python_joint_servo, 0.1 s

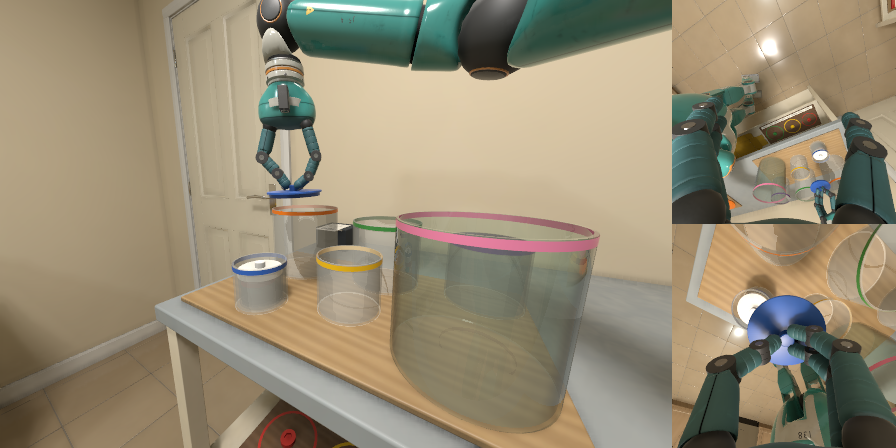R joints 102 55 -69 74 -81 103 -17, 547 -214 1087, -3 -3 -100, -50 -86 4, 6, tips 0 -11 143, 12 12 145, -12 11 145. L joints 133 79 -83 94 -55 112 44, 392 270 1268, 0 0 -100, 100 -8 0, 126, tips 0 75 145, 12 -74 147, -12 -74 147. Torso joints 475. Base. Head -35 10. Camera 187 -52 1084, 81 -56 -18, -57 -82 0
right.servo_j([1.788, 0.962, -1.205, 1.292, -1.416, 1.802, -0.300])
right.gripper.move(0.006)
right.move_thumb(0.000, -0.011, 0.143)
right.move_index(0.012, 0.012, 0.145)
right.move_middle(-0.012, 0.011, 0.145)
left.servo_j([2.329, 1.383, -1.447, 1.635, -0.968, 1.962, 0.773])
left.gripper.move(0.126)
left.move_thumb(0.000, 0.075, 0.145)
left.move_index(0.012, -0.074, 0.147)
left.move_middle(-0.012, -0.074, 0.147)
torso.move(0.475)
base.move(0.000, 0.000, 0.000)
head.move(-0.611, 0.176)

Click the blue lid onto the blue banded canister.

right.servo_j([1.786, 0.973, -1.203, 1.305, -1.414, 1.801, -0.296])
right.gripper.move(0.000)
right.move_thumb(0.000, 0.004, 0.136)
right.move_index(0.012, 0.000, 0.140)
right.move_middle(-0.012, -0.001, 0.140)
left.servo_j([2.333, 1.381, -1.445, 1.641, -0.963, 1.963, 0.781])
base.move(0.021, 0.012, 0.064)
